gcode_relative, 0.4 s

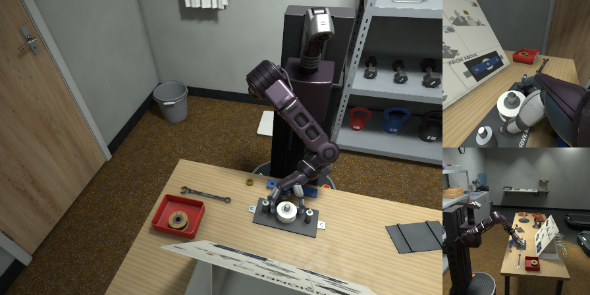R 531 18 33, 66 11 -75, 18 -98 1, 66, tips 12 -1 104, 20 79 106, 5 76 105, -8 35 51, -18 34 46. Base. Camera 1013 40 771, -65 -27 -71, -32 95 -8

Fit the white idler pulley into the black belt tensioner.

G91 G1 X-4.5 Y-0.5 Z12.8
M100 (ring) 0.1 0.5 1.0
M100 (little) -0.7 0.0 1.2
